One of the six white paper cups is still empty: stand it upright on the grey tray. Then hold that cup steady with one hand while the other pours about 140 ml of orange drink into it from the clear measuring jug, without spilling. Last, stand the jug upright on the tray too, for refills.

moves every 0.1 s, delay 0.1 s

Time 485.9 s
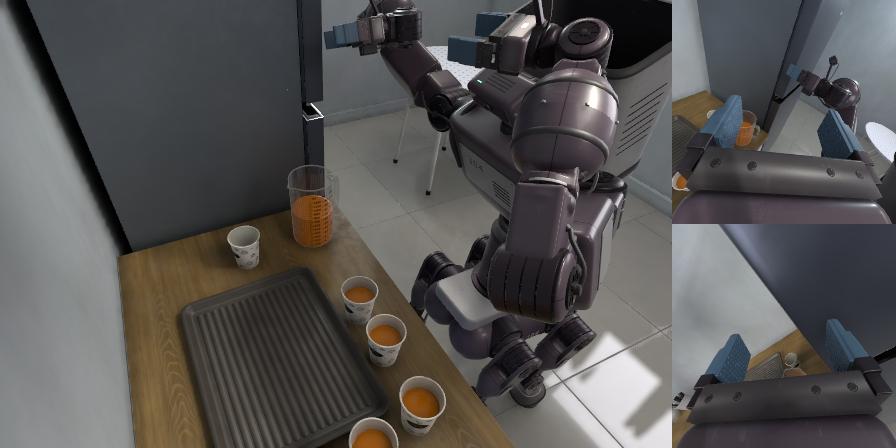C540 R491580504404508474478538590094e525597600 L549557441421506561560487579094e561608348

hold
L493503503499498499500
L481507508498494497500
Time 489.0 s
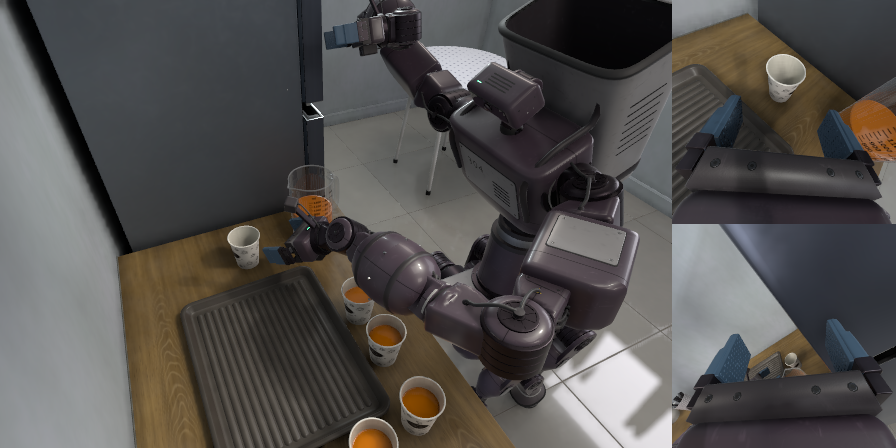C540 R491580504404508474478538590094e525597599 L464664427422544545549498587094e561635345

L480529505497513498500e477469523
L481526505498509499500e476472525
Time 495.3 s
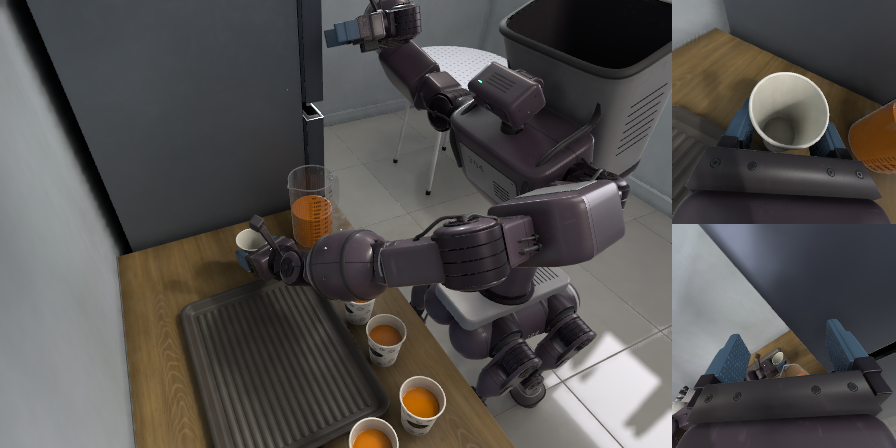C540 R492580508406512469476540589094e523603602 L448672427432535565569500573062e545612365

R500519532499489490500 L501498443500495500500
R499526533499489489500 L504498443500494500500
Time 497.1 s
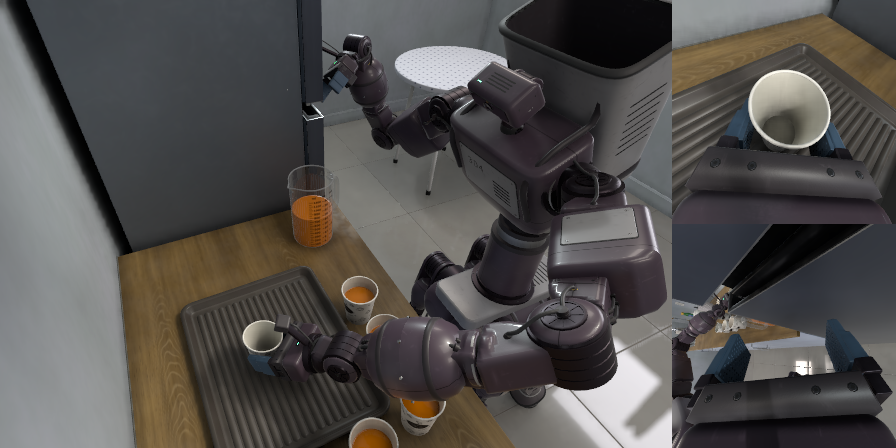C540 R487632548450548428455556569094e541689597 L460680370412535533536500593063e575625336

R500500500
L500501500
R500498500e503496504 L500502500e498497502
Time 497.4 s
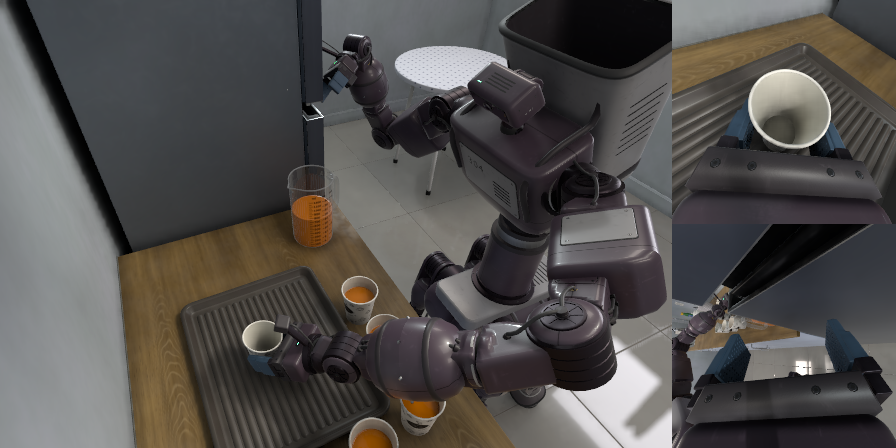C540 R487632548450548428455556570094e541689597 L460680370412535533536500593062e575625336

R501494500e507490507 L500503500e497495505
R502490501500500501500e510485509 Le497492509
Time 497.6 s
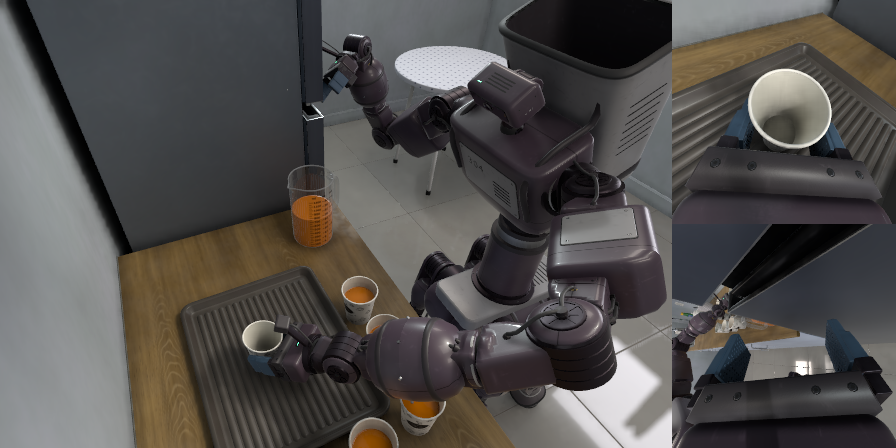C540 R487632548450548428455556570094e542689598 L460681370412535533536500593063e575625336

R502487501e511482509 L500501500e496490512
R501484501e511479509 L500502500e495488515
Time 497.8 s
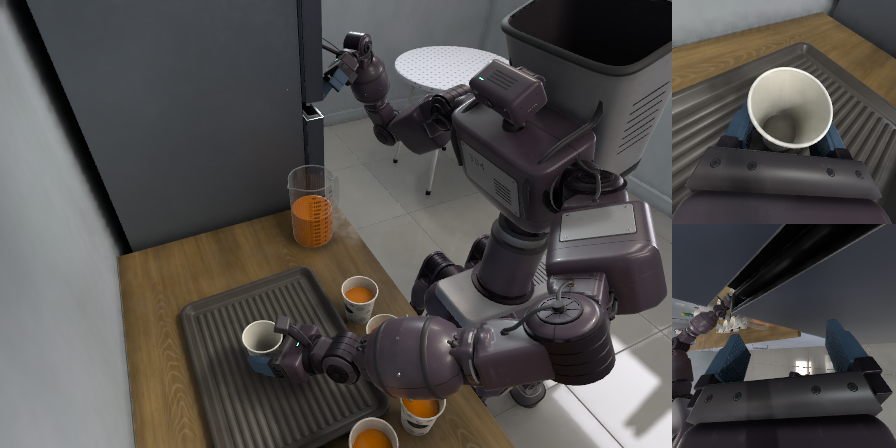C540 R487630548450548428455556569094e543686600 L460681370412535533536500593062e575623337

R500483501e510477508 L500503500e494487518
R501481500e510475508 Le494487521
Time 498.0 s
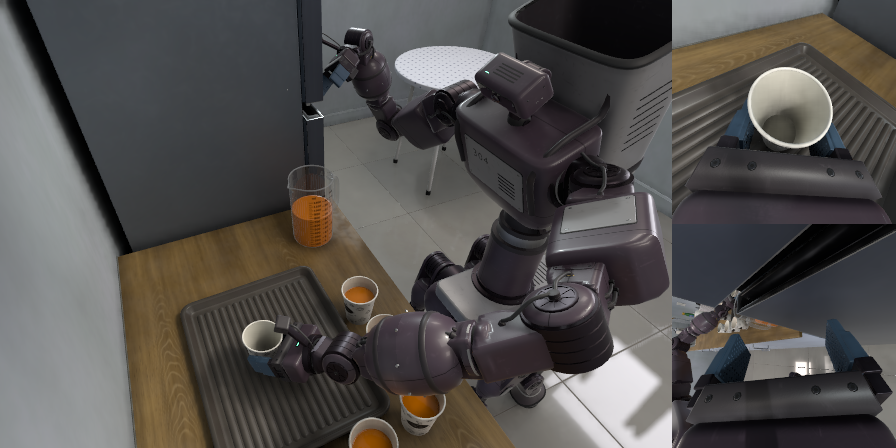C540 R488626548449548428454556569094e545681602 L460681370413535534536500593062e573621340

R501480500e510474508 Le494488522
R500479500e510472508 Le495490523
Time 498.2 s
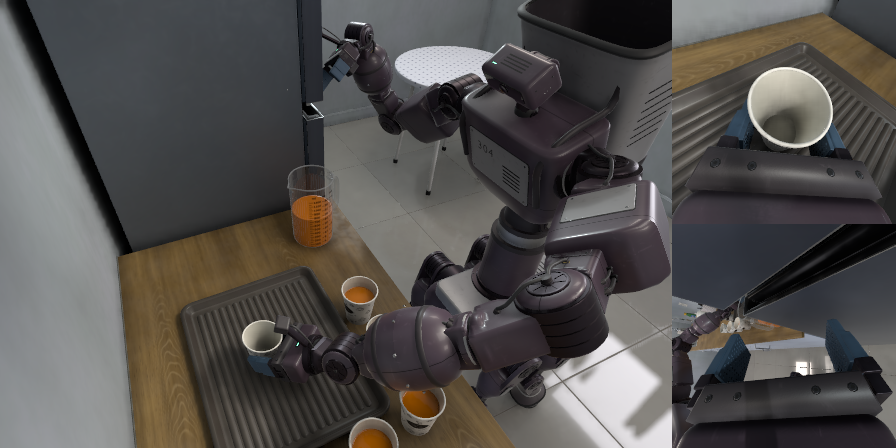C540 R488622548449548428454556569094e547676603 L460681370413535534536500593062e572617345

R499479500500500500500e509472508 Le495492524
R499479500e509472507 L500501500e496493523
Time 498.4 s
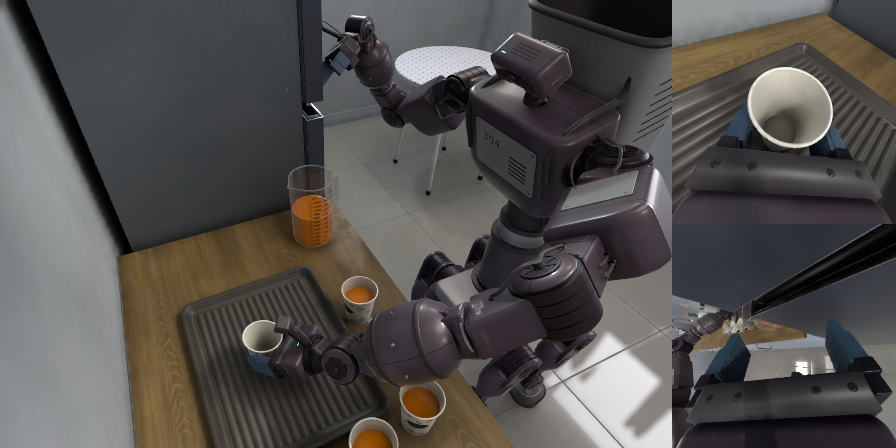C540 R488618548449548428454556569094e549670605 L460681370413535534536500593062e571615349

R499480500e508473507 Le497495523
R499481500e508473507 L500500500e498497522
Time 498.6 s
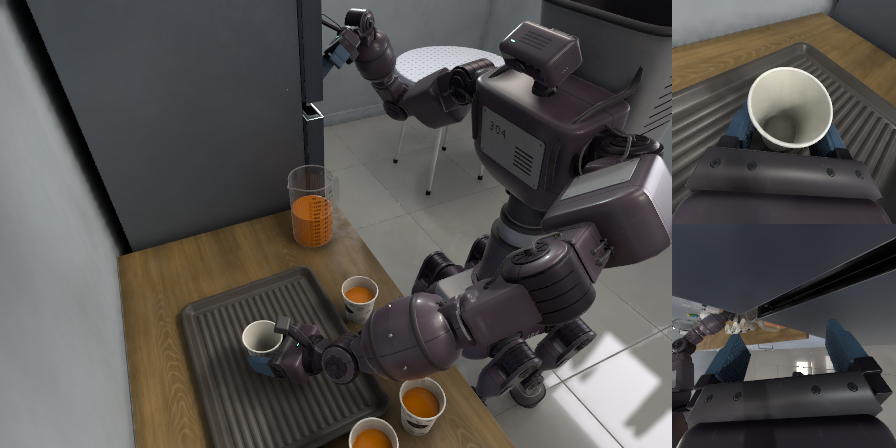C540 R488613548449548428454556569094e551664607 L460681370413535534536500593062e570613354

R499483500e508474507 L500500500500499500500e499498521
R499485500e507477506 Le499499518
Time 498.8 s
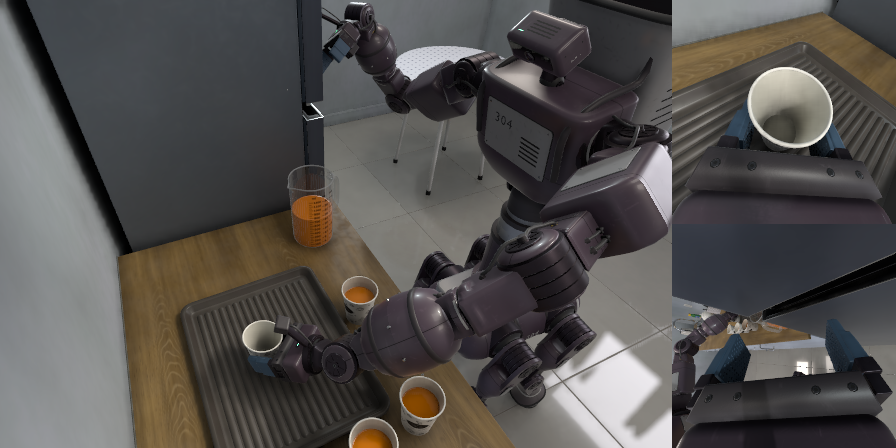C540 R488609548449548428454556569094e552659608 L460681370413535534536500593062e569613359

R499488499500500499500e506480506 L500500500e500500515
R499490499e505483505 L500499499e500500511
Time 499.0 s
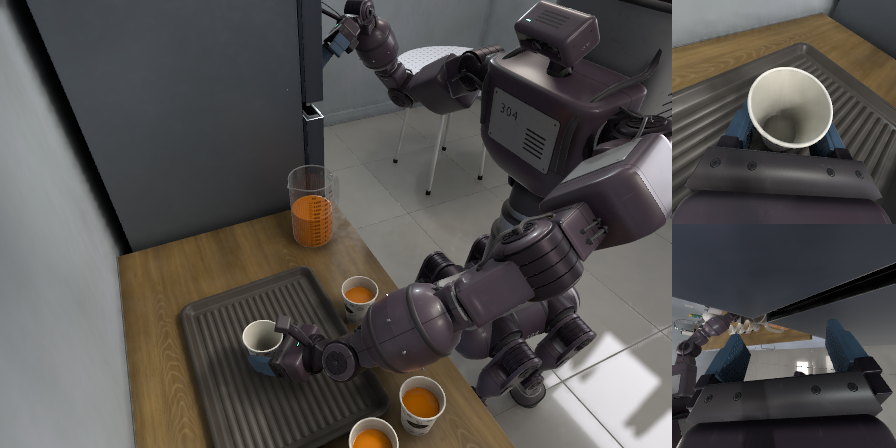C540 R488606548449548428454556569094e554654610 L460681370412535534536500593062e569612363

R500493500e505486505 L500497499e500499508
R500497500e505491505
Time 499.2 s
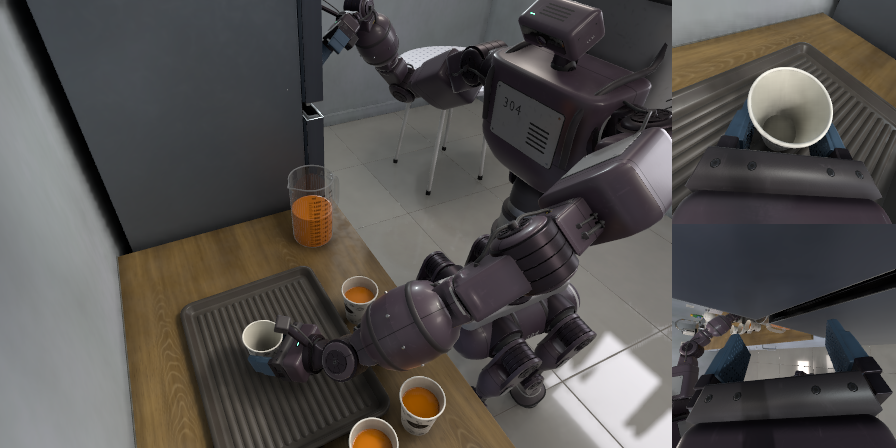C540 R487604548450548428455556569094e555650611 L460681370412535533536500593062e569613366

L499499500
hold
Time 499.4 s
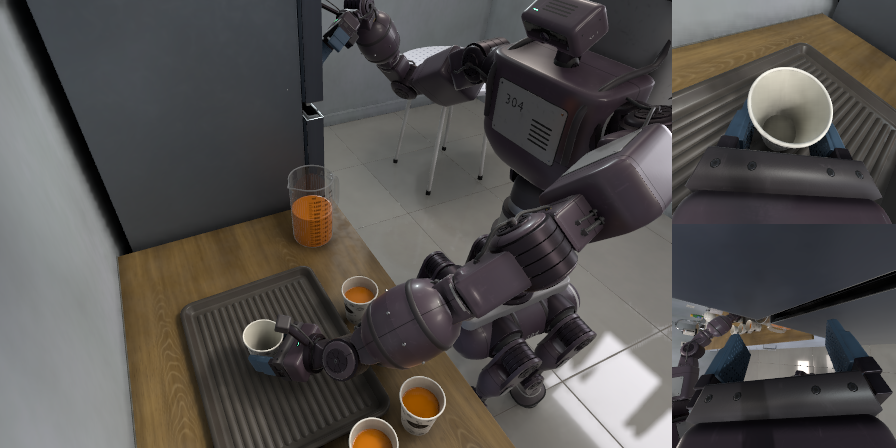C540 R487603548450548428455556569094e556648612 L460680370412535533536500593062e569612367

R500499500
hold
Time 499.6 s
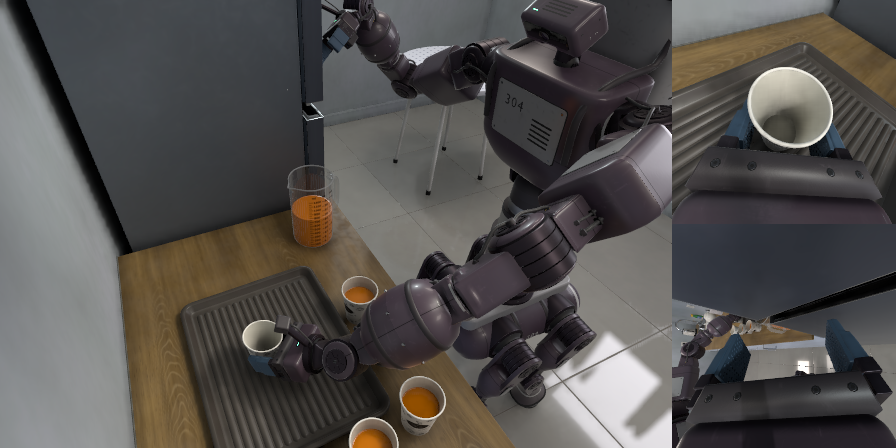C540 R487604548450548428455556569094e556648612 L460681370413535533535500593062e569613367

hold
R499511500501500499460
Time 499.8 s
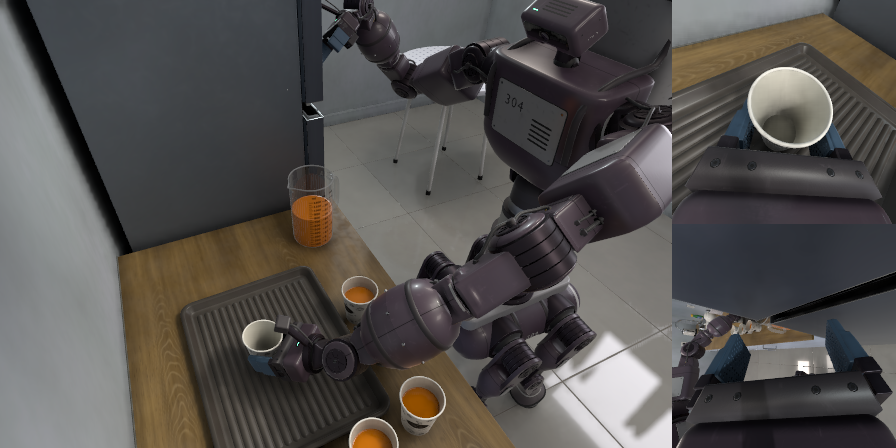C540 R487603548450548428455556569094e556648612 L460680370412535533535500594062e569613367

R498525500502501499460
R497540501503502499460
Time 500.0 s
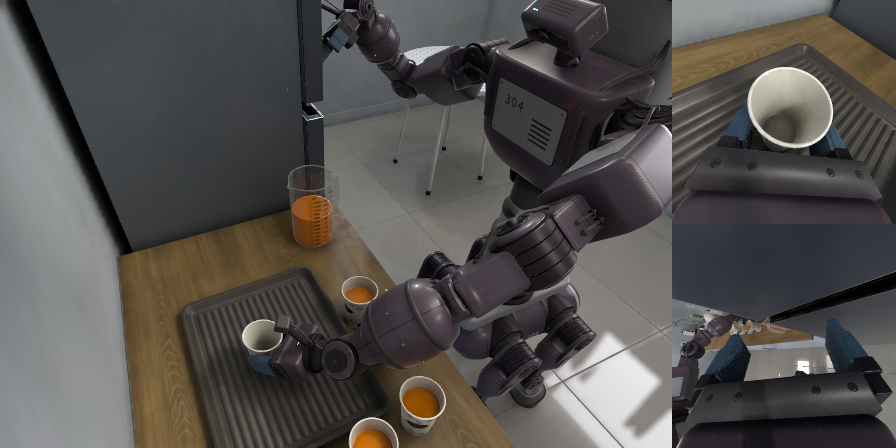C540 R487605548450549428455556570094e557648612 L460680370412535533535500594062e569613367

R497549500503502499500
R497555500503502499500
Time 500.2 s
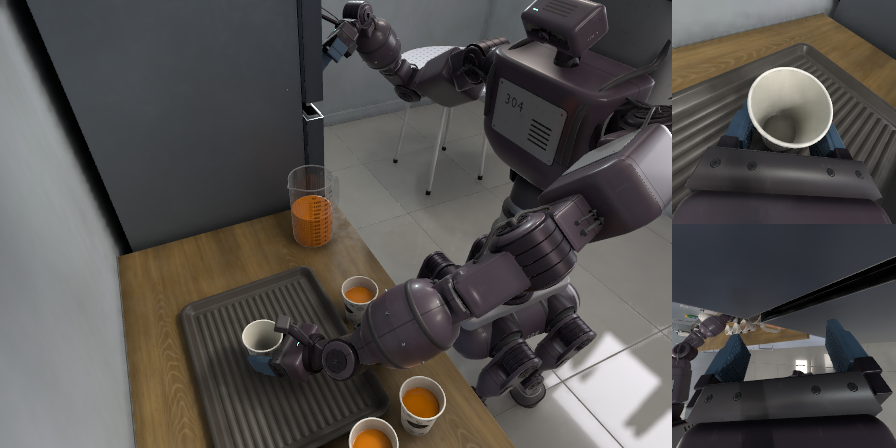C540 R486612548449551430456555571094e560652611 L460680370412535533535500594062e569613367

R498557499503502499460
R500558498503502499465
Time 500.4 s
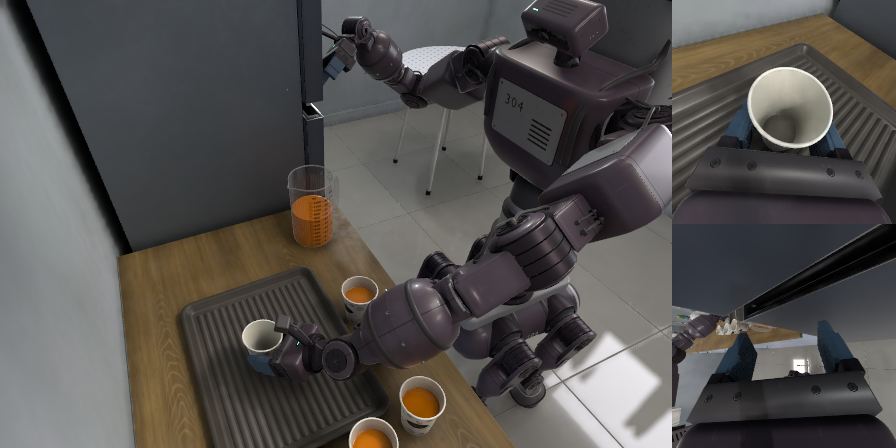C540 R486624548449552432458554573069e566658610 L460680370412535533535500594062e569613367

R501558496503502500500
R502557494503502502500
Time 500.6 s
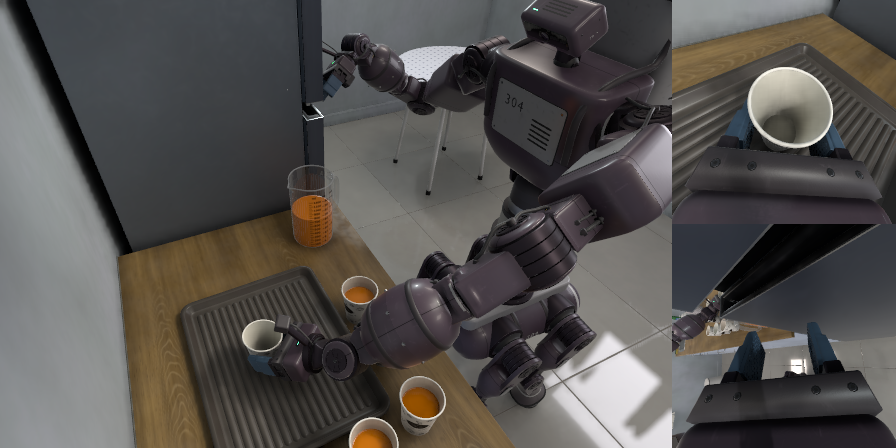C540 R485636548448554433459553574054e572663608 L460680370412535533535500594062e569613367

R503556491503503503500e530526481
R505555487503503504500e530526478
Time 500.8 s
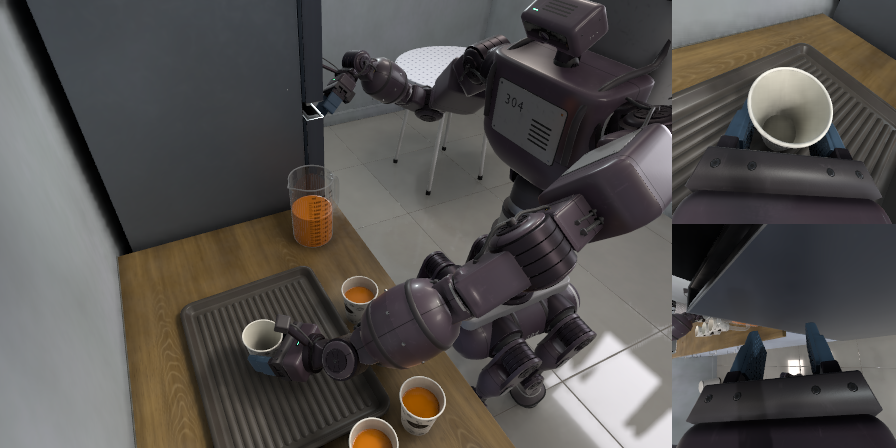C540 R486648546447555435459551576043e578668605 L460680370412535533535500594062e569613367

R507553483503503505500e531525475
R509551479503502507500e533524473
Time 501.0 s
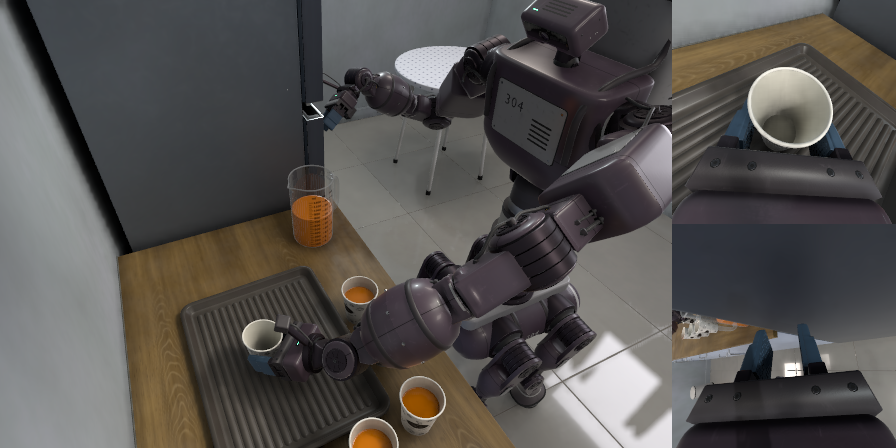C540 R487659544444554437460548578034e585674600 L460680370412535533535500594062e569613367

R512548474503502509500
R514544469502502511500
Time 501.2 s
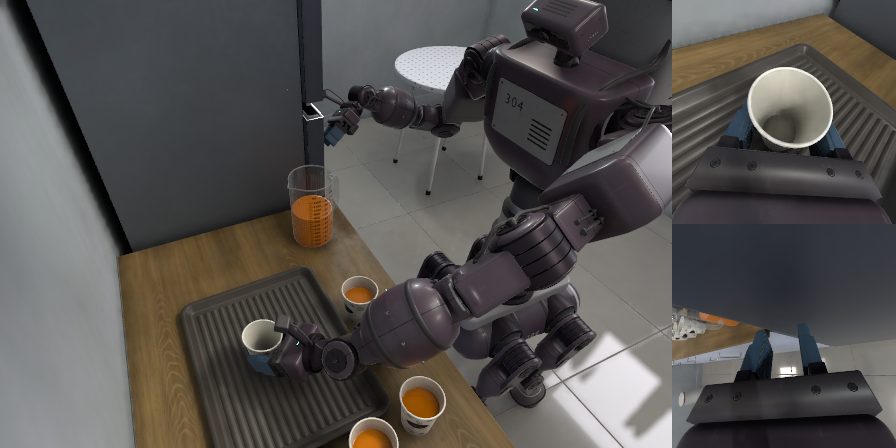C540 R488670540440553439459544579034e591679595 L460680370412535533535500594062e569612367

R516538464502502513500
R519532460502501515500
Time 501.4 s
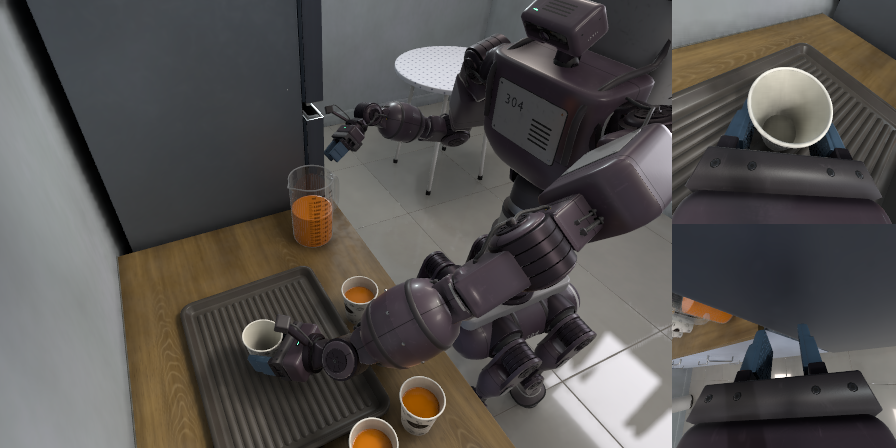C540 R491679534436549441456540581034e599683588 L460680370412535533535500594062e569613367

R522525456501500517500
R523515454501500518500
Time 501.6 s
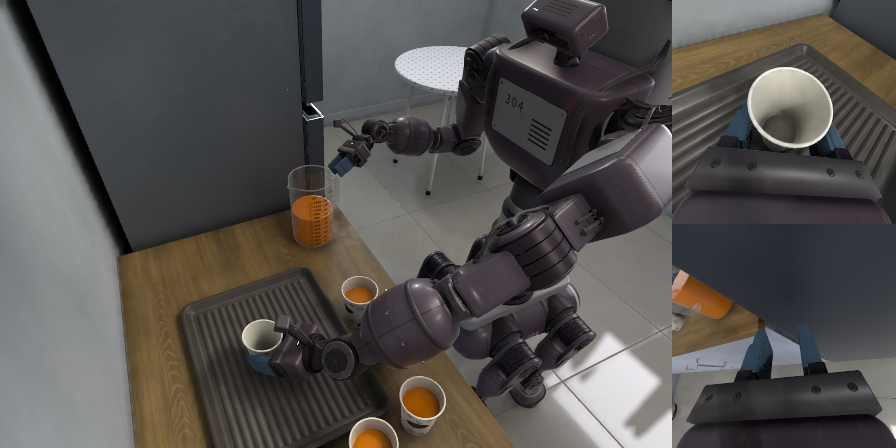C540 R495686526430542442453534582034e607687580 L460680370412535533535500594062e569613367

R521504453501499519500
R517490452501497520500
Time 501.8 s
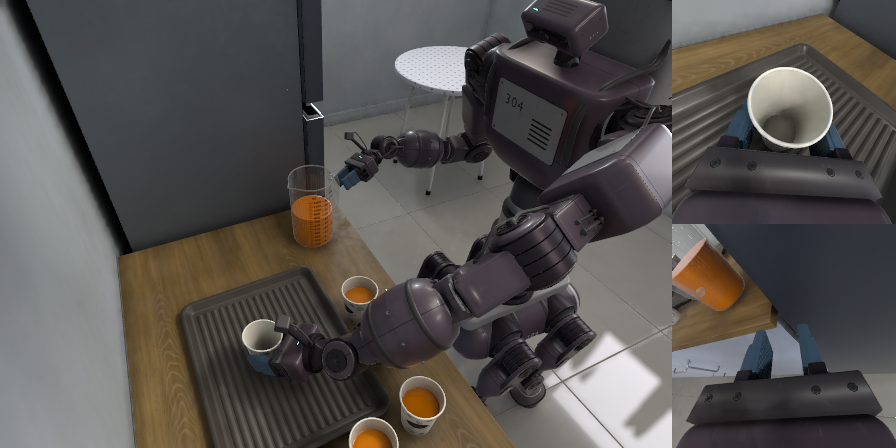C540 R500690516425533442449527582034e614689572 L460680370412535533535500594062e569613367

R512479452500496519500
R503468454500496517500
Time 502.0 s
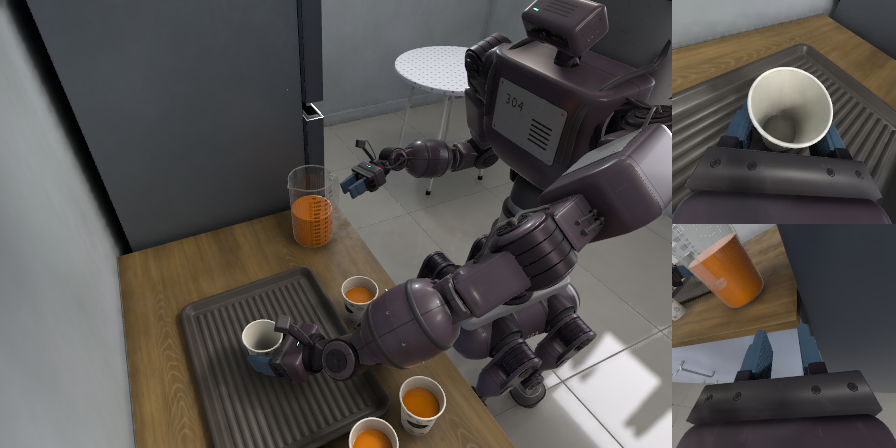C540 R504688506422523441444519581034e619690567 L460680370412535533535500594062e569613367

R495462457501495514500
R489459463502495511500e477512464
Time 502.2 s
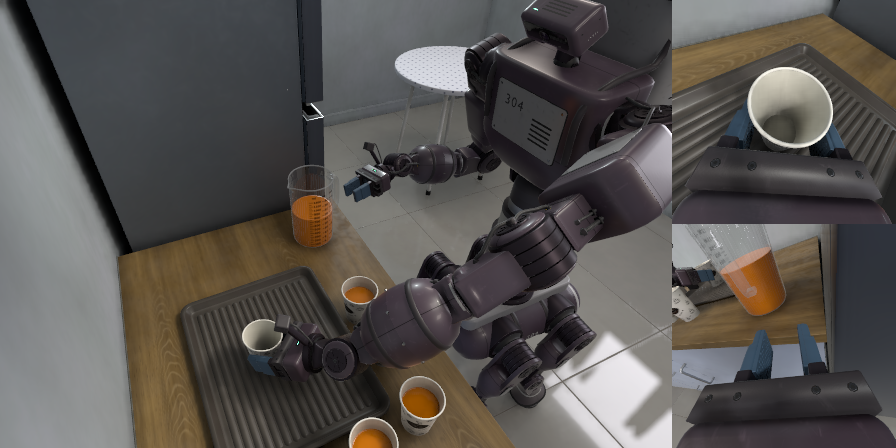C540 R505682497422513439440512579034e618692561 L460680370412535533535500594062e569613367

R487461469503496508500e475511463
R488467477502498506500
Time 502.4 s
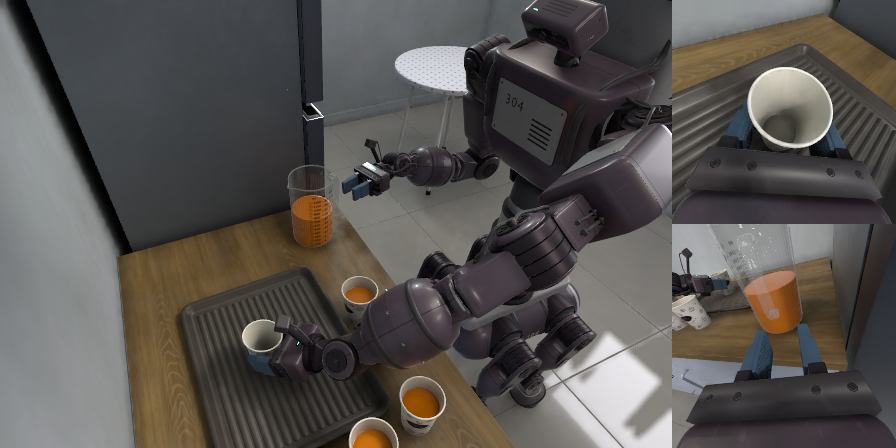C540 R503674489423507437437506577034e613694554 L460680370412535533535500594062e569613367

R491476485502498504500
R495488493
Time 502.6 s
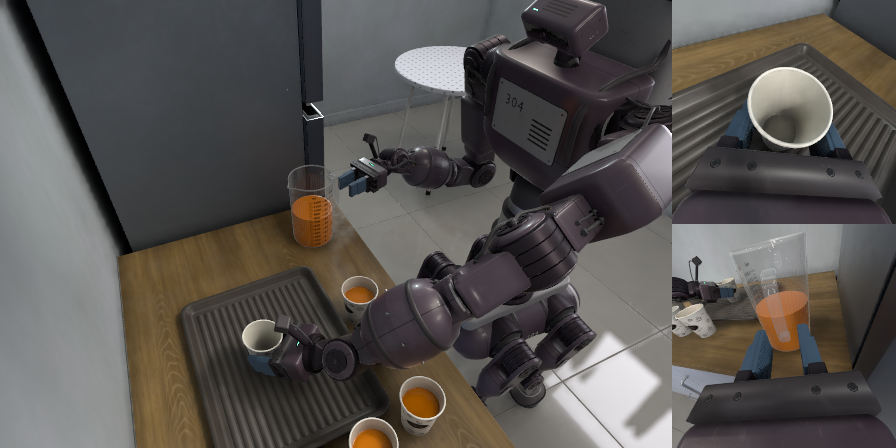C540 R500667483424504435435501576034e609696548 L460680370412535533535500594062e569613367

hold
hold
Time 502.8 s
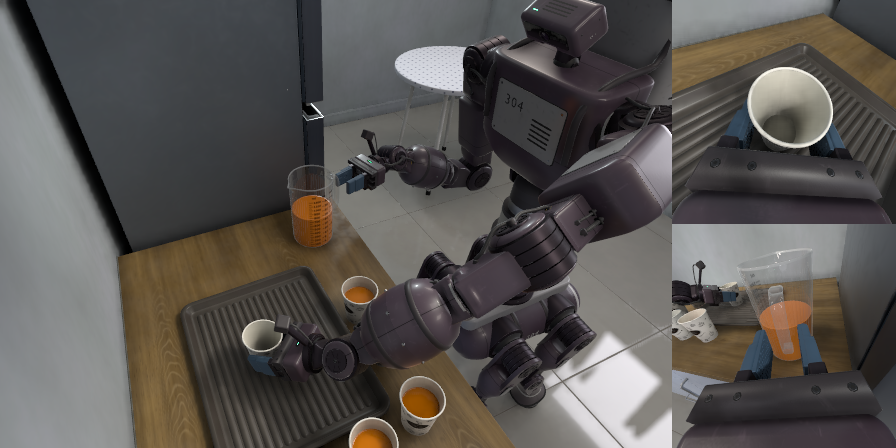C540 R499664482425504435434499576034e606697546 L460680370412535533535500594062e569612367

hold
R494500494
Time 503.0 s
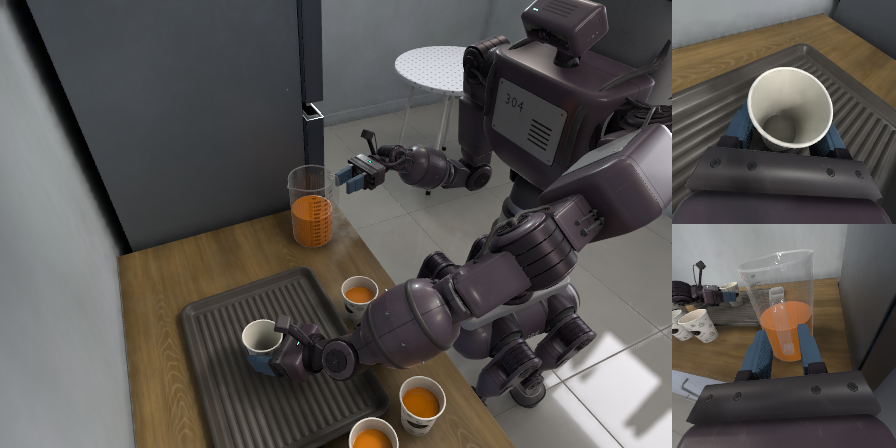C540 R499664481425504435434499576034e606697545 L460680370412535533535500594062e569613367

R488499487499500500500
R485498484
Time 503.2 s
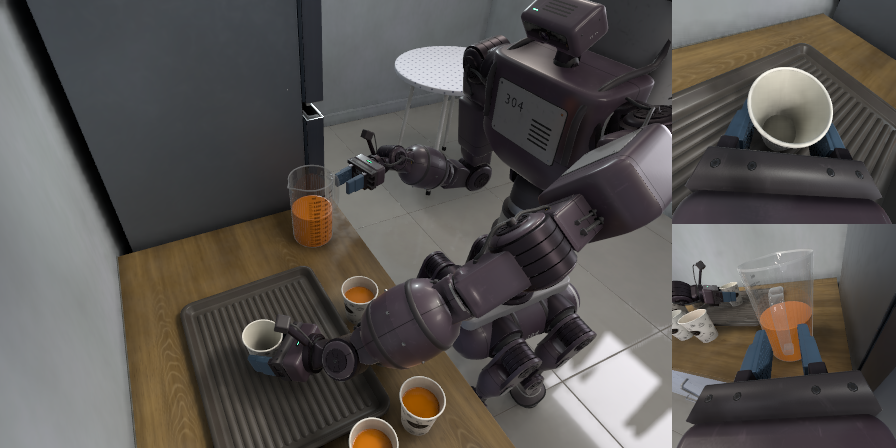C540 R498664481425504435434499576034e605697545 L460680370412535533535500594062e569613367

R485499485
R487499488
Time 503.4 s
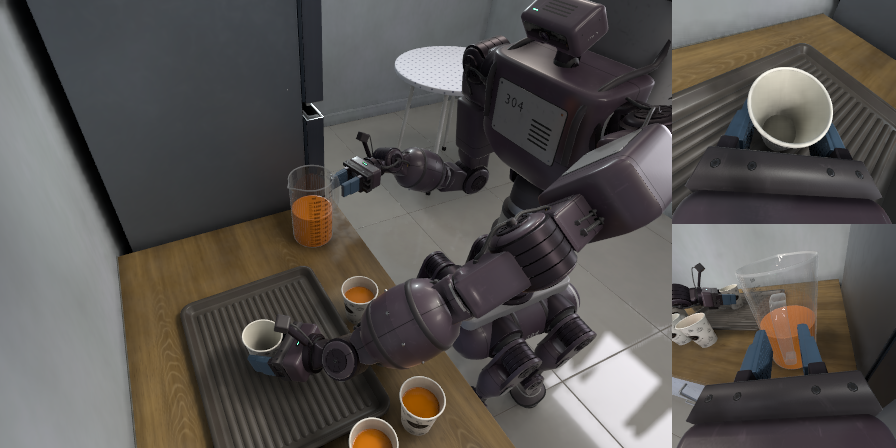C540 R495663477425503434434500575034e602697541 L460680370412535533535500594062e569612367

R489500490
R491500492
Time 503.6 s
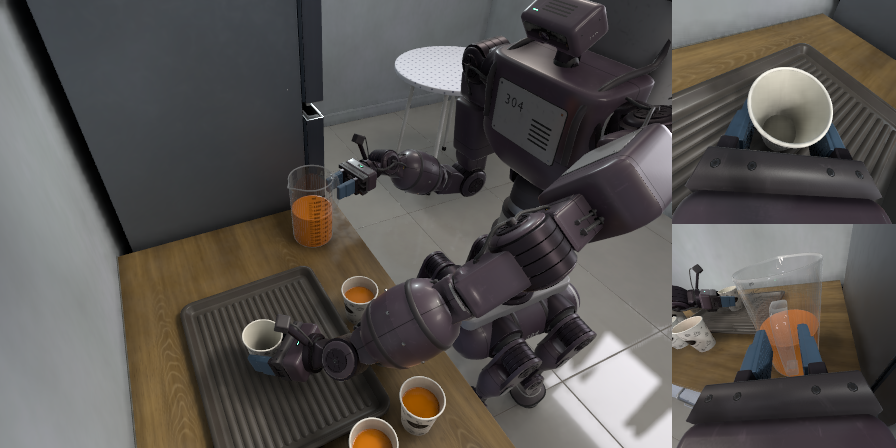C540 R492663474425503434434500575034e599697538 L460680370412535533535500594062e569612367

R492499493e495500486
R495500496e498500488
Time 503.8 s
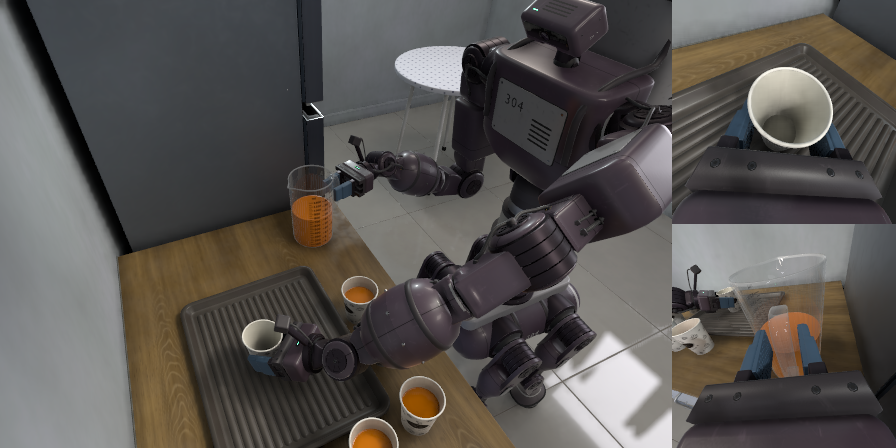C540 R490663473425503434434500575034e597697536 L460680370412535533535500594062e569612367

Re499500494
hold
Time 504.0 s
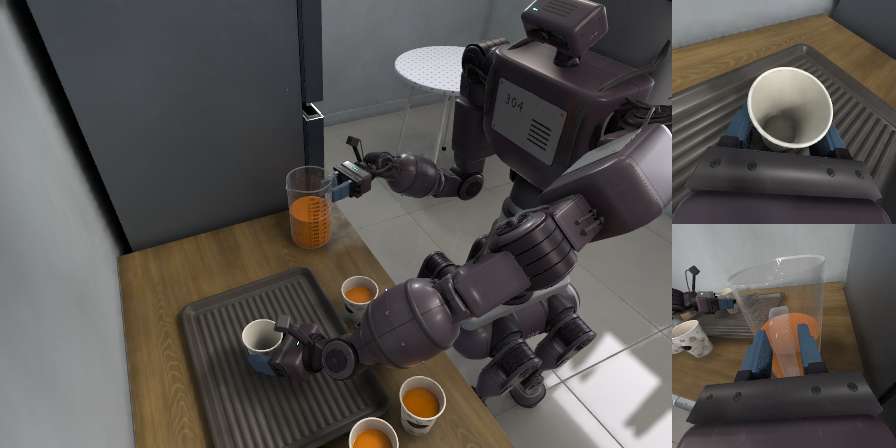C540 R489663472424503435435500576034e596697534 L460680370412535533535500594062e569612367

R499500499500500500466
hold
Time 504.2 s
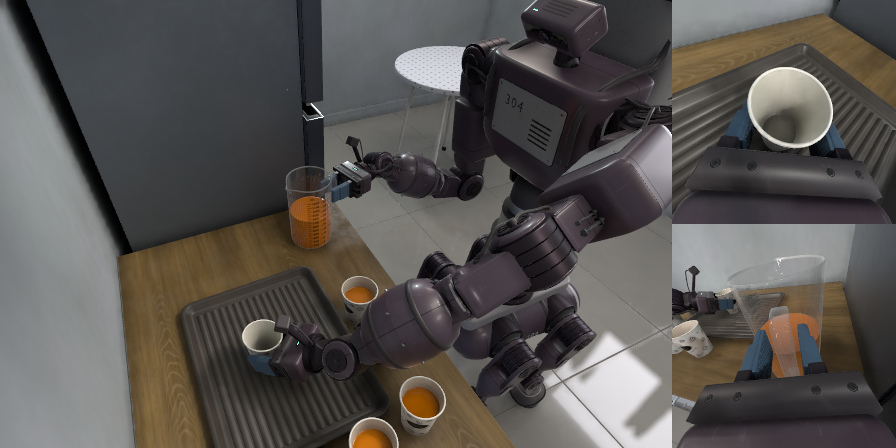C540 R489663472424503435435500576034e596698533 L460680370412535533535500594062e569612367

hold
hold
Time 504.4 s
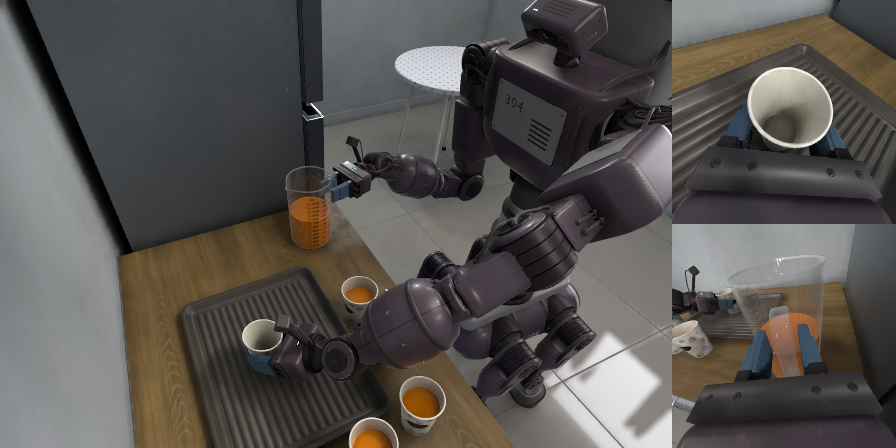C540 R489663472424503435435500576034e596698533 L460680370412535533535500594062e569612367

hold
hold
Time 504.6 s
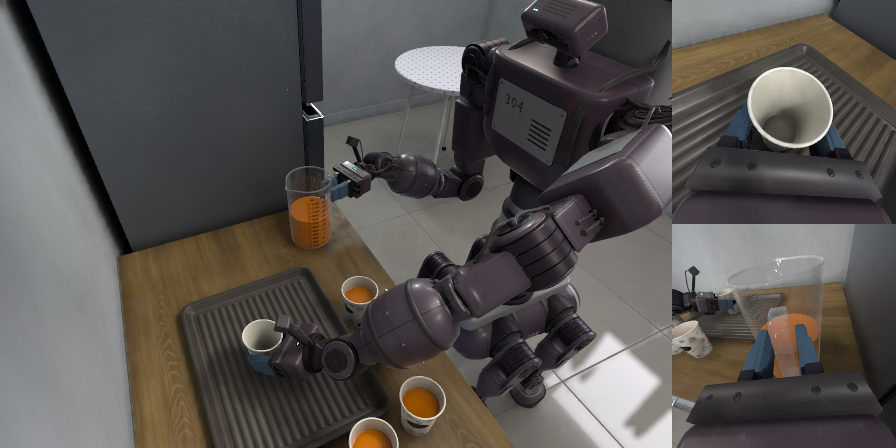C540 R489663472424503435435500576022e596698533 L460680370412535533535500594062e569612367

hold
hold
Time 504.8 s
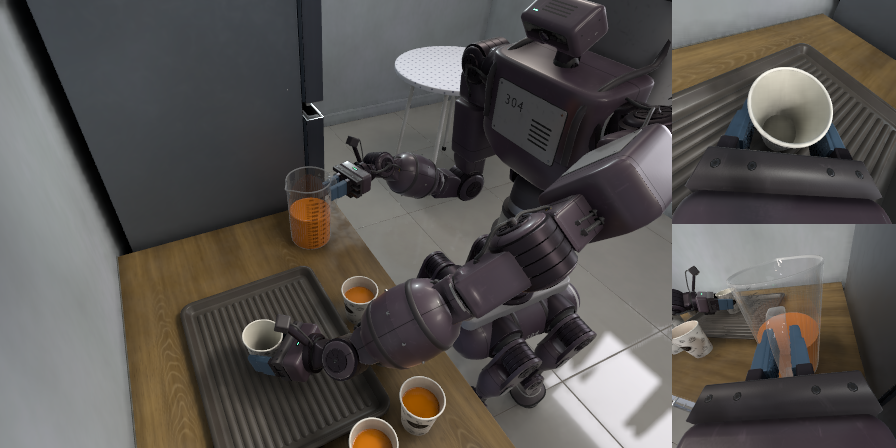C540 R489663472424503435435500576017e596698533 L460680370412535533535500594062e569612367

R500500500
R500496499
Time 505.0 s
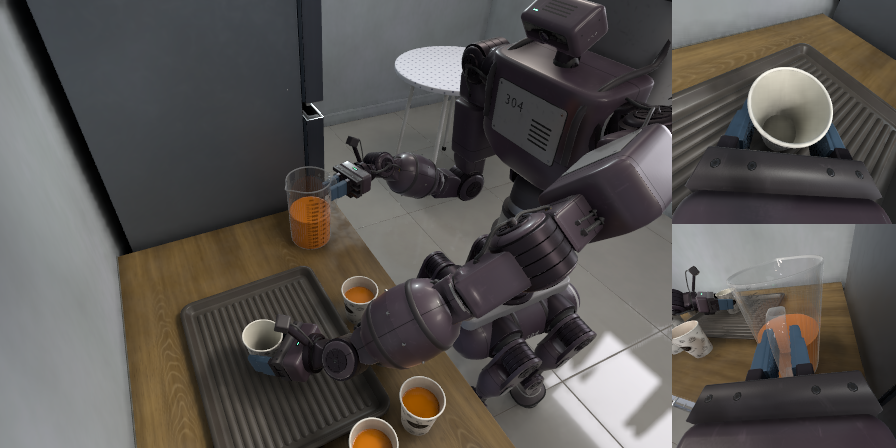C540 R489663472424503435435500576017e596698533 L460680370412535533535500594062e569612367

R499491499
R498483497500498500500
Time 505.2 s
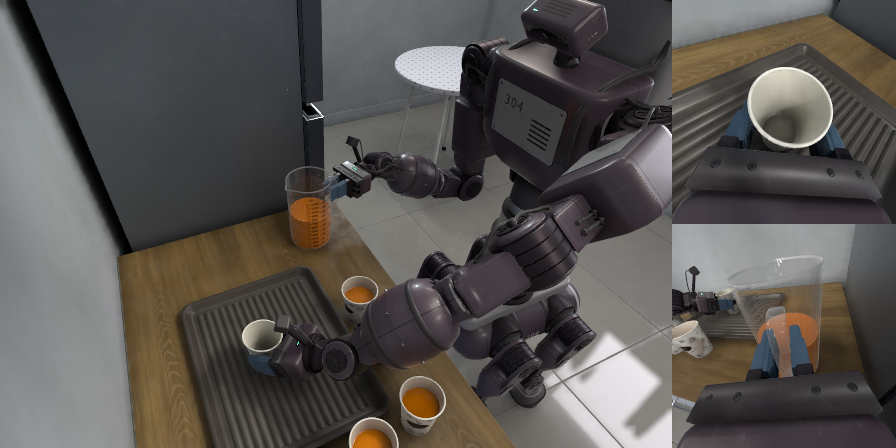C540 R489663472424503435435500576017e596698533 L460680370412535533535500594062e569613367

R497477495498497501500
R495475493498495502500
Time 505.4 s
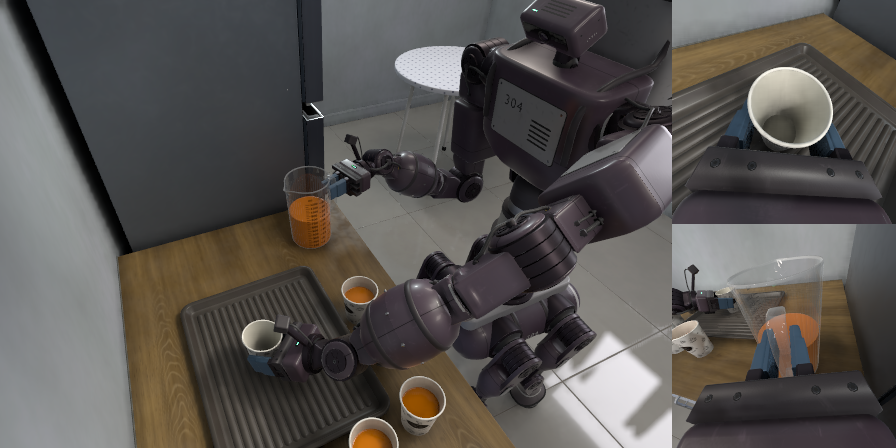C540 R489661471425506434434500575016e595697531 L460680370412535533535500594062e569612366

R494477490498493503500
R494479490498493503500
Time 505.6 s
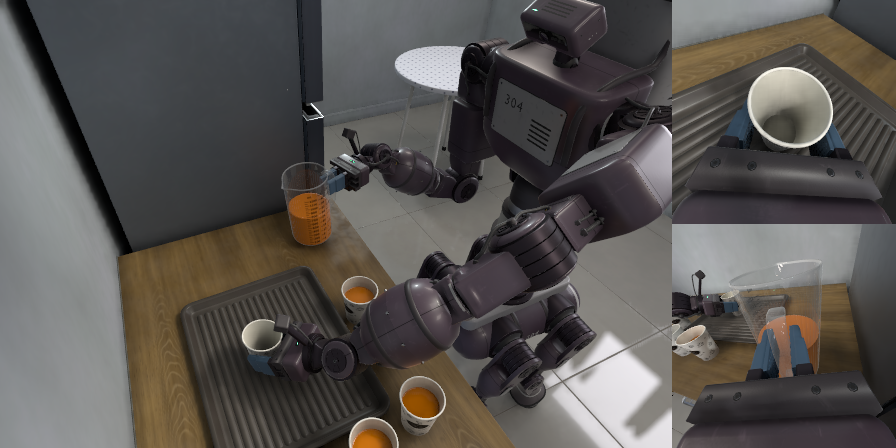C540 R488656470427506431431501573017e590697530 L460680370412535533535500594062e569612366

R495485492498495503500
R498491496
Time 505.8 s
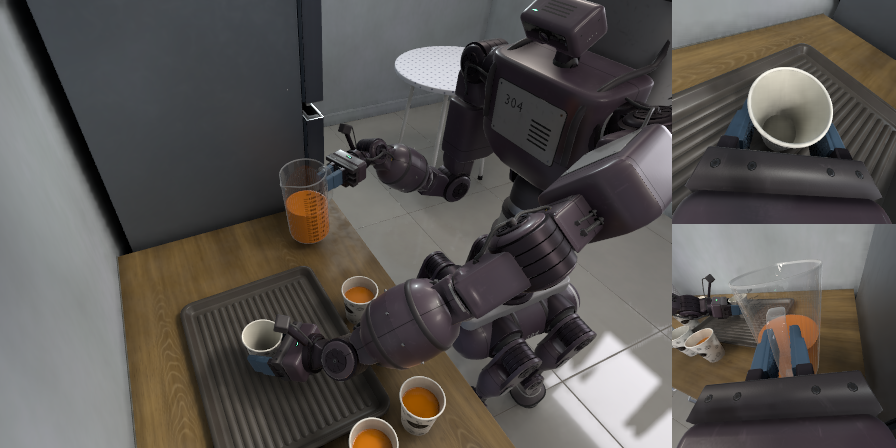C540 R486652467431505428427501569017e584697531 L460680370412535533535500594062e569612366

hold
hold
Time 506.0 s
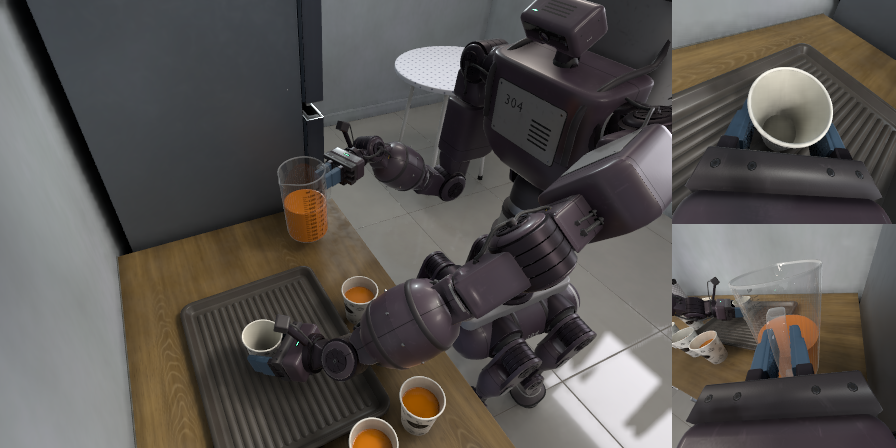C540 R486651466433505426426500567017e582697532 L460680370412535533535500594062e569612367

hold
R502497496498497501500
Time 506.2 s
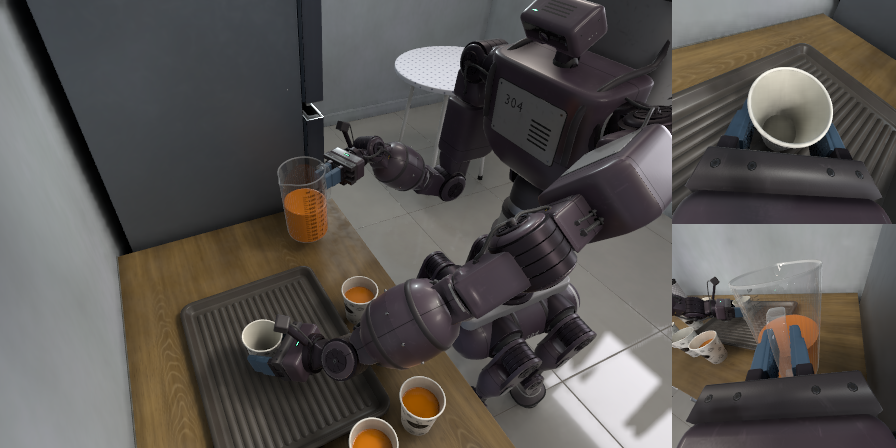C540 R486651466433505426426500568017e582697532 L460680370412535533535500594062e569612367

R503496492498495501500
R504496486499492501500
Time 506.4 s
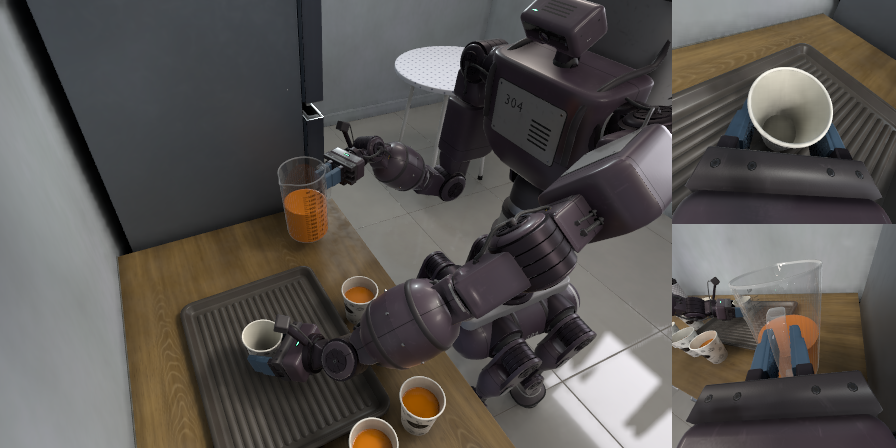C540 R486651466434505425425500567017e581697532 L460680370412535533535500594062e569612367

R504495482500490501500 L501500500
R502494475501487501500
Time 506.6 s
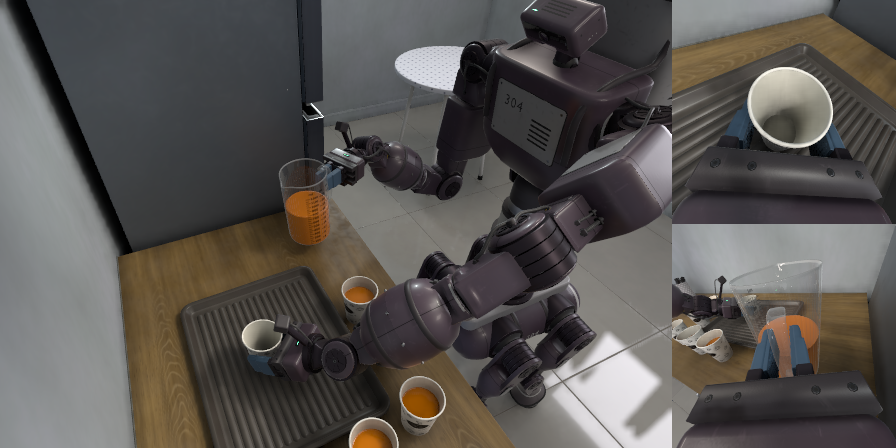C540 R487650463438505422422501562017e579696533 L460680370412535533535500594062e569612367

R500494468502485501500
R495494460502484500500
